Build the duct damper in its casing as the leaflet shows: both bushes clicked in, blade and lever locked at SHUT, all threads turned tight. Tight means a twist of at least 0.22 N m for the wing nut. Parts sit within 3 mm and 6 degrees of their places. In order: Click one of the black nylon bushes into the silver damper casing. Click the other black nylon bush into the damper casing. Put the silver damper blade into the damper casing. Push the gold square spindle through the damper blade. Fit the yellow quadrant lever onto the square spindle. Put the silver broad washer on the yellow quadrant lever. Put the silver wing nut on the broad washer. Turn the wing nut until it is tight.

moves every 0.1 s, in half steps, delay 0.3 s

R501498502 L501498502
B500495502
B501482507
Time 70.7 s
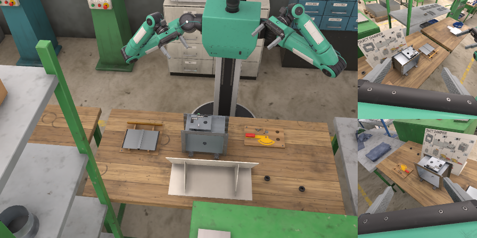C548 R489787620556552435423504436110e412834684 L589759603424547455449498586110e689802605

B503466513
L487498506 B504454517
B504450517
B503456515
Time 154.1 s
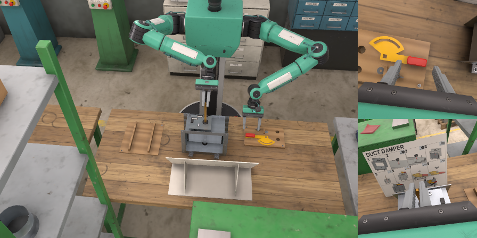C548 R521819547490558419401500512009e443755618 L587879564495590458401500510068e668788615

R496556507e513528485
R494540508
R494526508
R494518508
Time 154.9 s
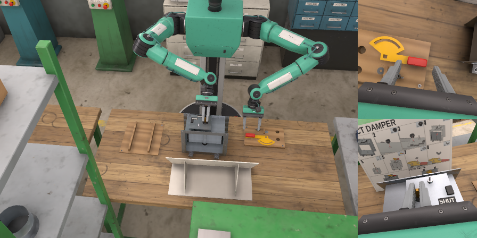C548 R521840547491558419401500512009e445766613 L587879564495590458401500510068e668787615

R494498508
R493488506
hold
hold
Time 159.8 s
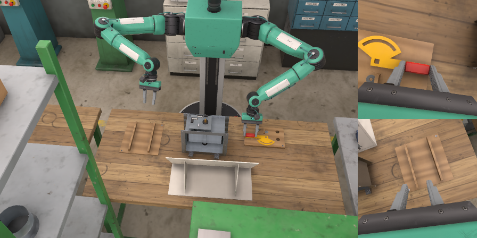C548 R445849589488588454403499525040e383779673 L586889561496591458401500510052e665794612

hold
hold
R502498501 L501498504
hold
R502498501
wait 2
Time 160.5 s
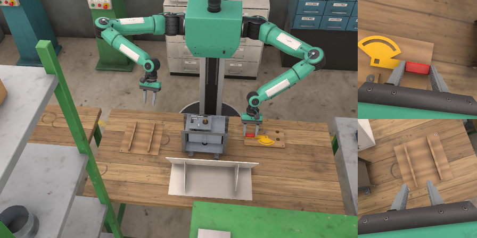C548 R446849589488588454403499525040e383779673 L586889561496591458401500510052e665794612

L500482502
L498462499e498478500
L489440490e491464496
L481426482
L469416472
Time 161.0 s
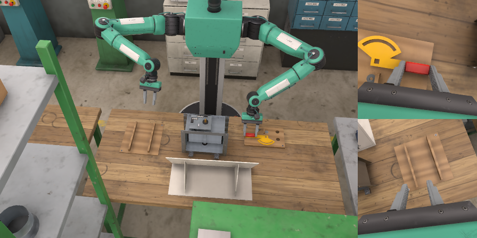C548 R446849589488588454403499525040e383780673 L586887561495591458401500510052e665792612

L459416465
L448414463500500498500e452456472
L443418468e448454471
L434418474e444456472
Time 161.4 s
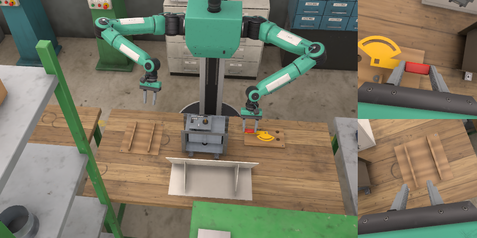C548 R446849589488588454403499525040e383779673 L581872556495591458401500510052e662784610

L430424482e442466473
L426428491e438466474
L421430496498502500500e437466476
L416434501e428468476
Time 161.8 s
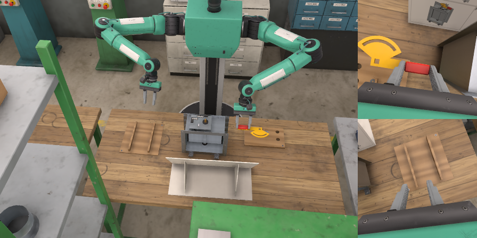C548 R446850589488588454403499525040e383779673 L568855549496591458401500511052e650775605

L413442506e425472477
L409448507e419474478
L408454510
L404460511
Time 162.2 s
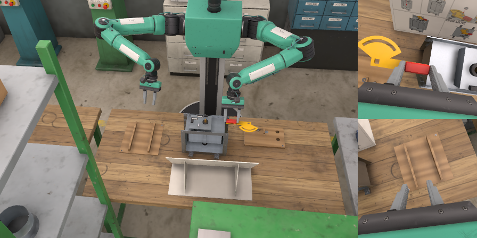C548 R446849589488588454403499525040e383779673 L550841548496591458401501511052e636767600

L404468511
L399478509
L399488509e399498489
L405496508e404500494
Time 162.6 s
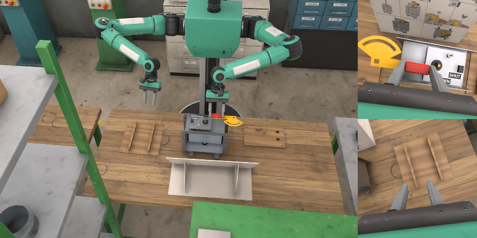C548 R446849589488588454403499525040e383779673 L530832550496591458401501511052e618763596

L417502507
L436508507
L454512505
L476512504
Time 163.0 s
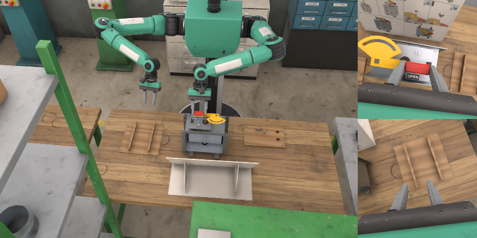C548 R445850589488588454403499525040e383779673 L509830551496591458401501511052e598763595

L488508503
L497504503
hold
hold
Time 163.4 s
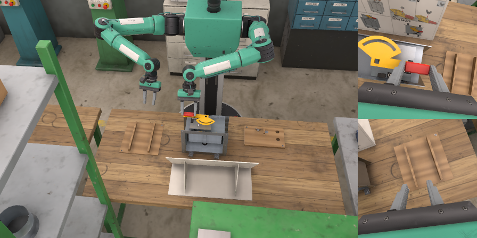C548 R446850589488588454403499525040e383779673 L500833552496591458401500511052e591766594

hold
L502498501500500498500
hold
L504498501
L506500499499500502500
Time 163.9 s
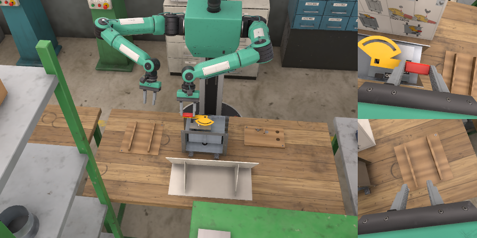C548 R446849589488588454403499525040e383779673 L499834552496591458401500511052e590766594

L506502499
L506506499
L504510501500502500500
L502514501
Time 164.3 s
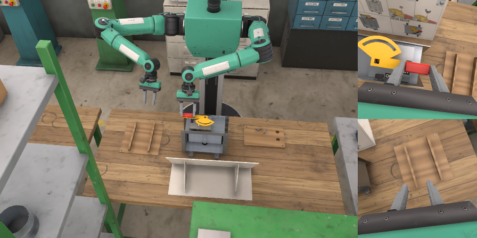C548 R446849589488588454403499525040e383779673 L499834551495590458401500511052e591766594

L501510504
L501506504
hold
hold
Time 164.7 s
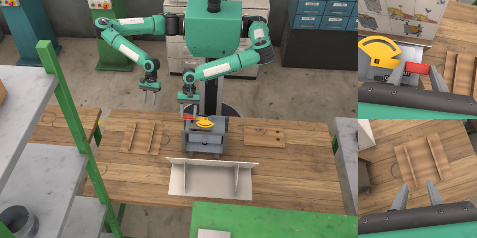C548 R446849589488588454403499525040e383779673 L500837551495591458401500512052e591768594

hold
hold
hold
L504496501
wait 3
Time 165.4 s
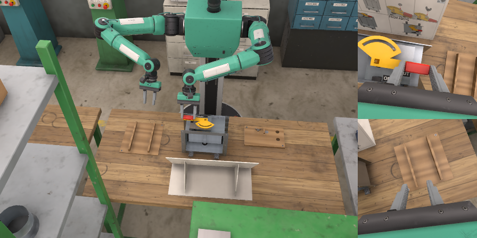C548 R446849589488588454403499525040e383779673 L499838551495591458401500512052e591768594

L503502503
L503506503
L502508501
L502510501
hold
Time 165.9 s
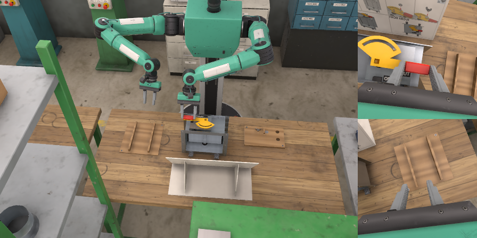C548 R446849589488588454403499525040e383779673 L500838551495590458401500512052e591769593

L503502503500500500514
hold
hold
hold
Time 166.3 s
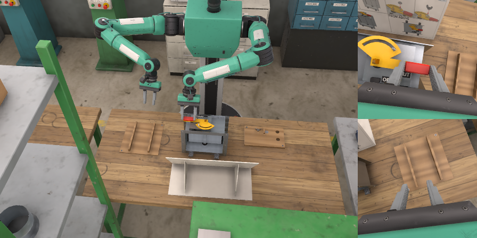C548 R446849589488588454403499525040e383779673 L500840551495590458401500512052e591769593

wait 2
L507482511
L515468521
L542466531500496502500
L569476541502490501500
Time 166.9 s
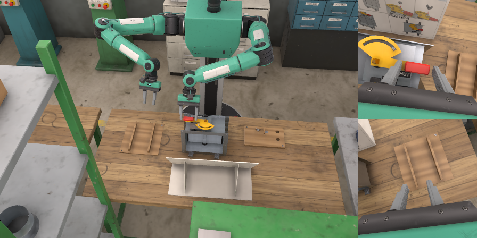C548 R446849589488588454403499525040e383779673 L500840551495591458401500512066e592769593

R505496503500500500500 L595492543504486501500
L607506542504484501468e584486509
R502498501 L610516538504482501500e587492510
L612520537506482499500e587500512
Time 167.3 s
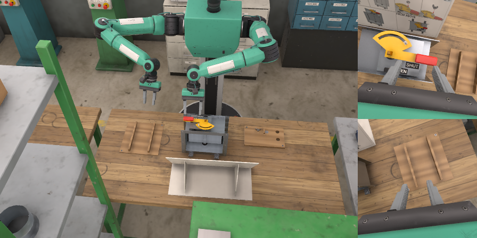C548 R446849589488588454403499525040e383779673 L510835558496591458400499508066e604764595

L613526533506482499500e590508514
L610532529506482501500e591514518
L611538525506482501500e587518520
L609542519506482501500e586524523
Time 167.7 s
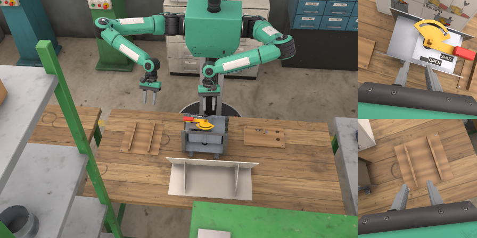C548 R446849589488588454403500525040e383779673 L532838566501592461400499495034e623763597

L606548512506482501500e582530524
L602552507504484501500e574534526
L601556501504484499500e572536528
L602558498504482501500e569540531
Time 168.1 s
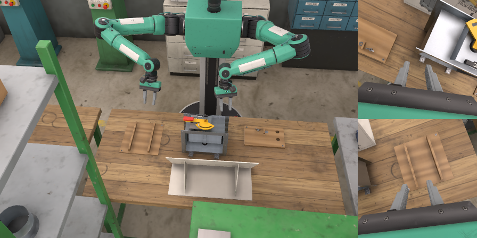C548 R446849589488588454403500525040e383779673 L555847570504594465402498482034e642768603

L602558496504482501500e570538535
L601554494504482501500e562532537
L602552496506484501500
L600546499504484501500
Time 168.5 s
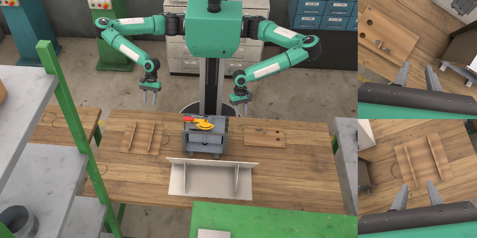C548 R446849589488588454403500525040e383779673 L576859570508595469405498470034e658775610

L597544500504482501500
L586540500504482499500
L564534501504482499500e534538529
L546532503504484501500
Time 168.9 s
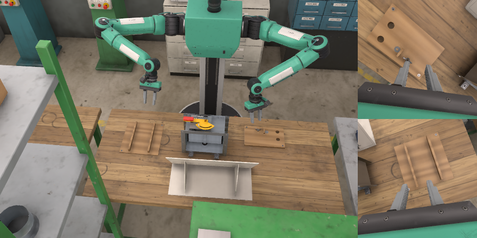C548 R446849589488588454403500525040e383779673 L598870569511596474409499458034e672782620

L525526502504486501500
L511516502502490500500
hold
hold
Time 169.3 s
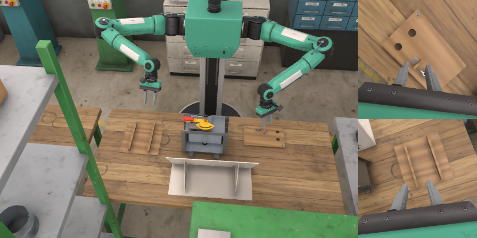C548 R446849589488588454403499525040e383780673 L611878569513597479415500447034e677788624

L500498502
hold
hold
hold
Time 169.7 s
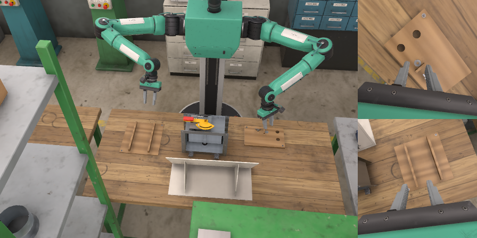C548 R446849589488588454403499525040e383780673 L612880569514597480417500445034e677789624

L499500502
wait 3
L500508498
L501520496
L504530493
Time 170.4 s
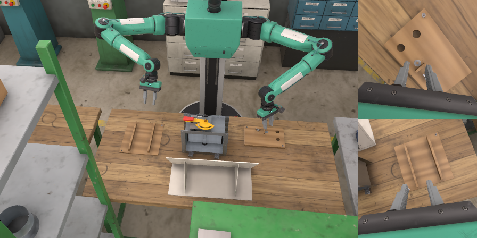C548 R446849589488588454403499525040e383780673 L611880569514597480417500445034e677789624

L504534493500498502500
L501534498
L502528500
L500520502
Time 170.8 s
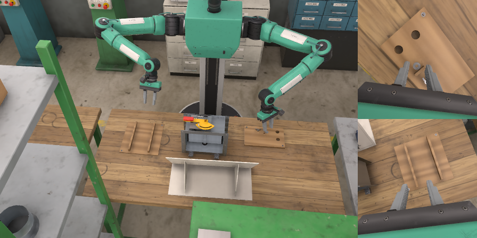C548 R446849589488588454403499525040e383780673 L612886568514597480417500444034e675792622

L500522502
hold
L503522503502502500482
hold
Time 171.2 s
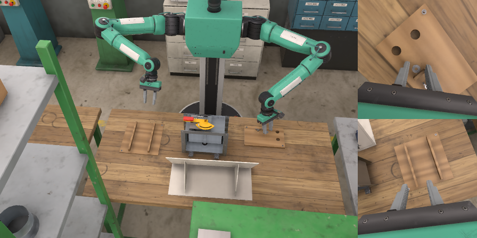C548 R446849590488588454403500525040e383780673 L612888567513597479417499444033e675793622

hold
hold
hold
L513522509505498495500
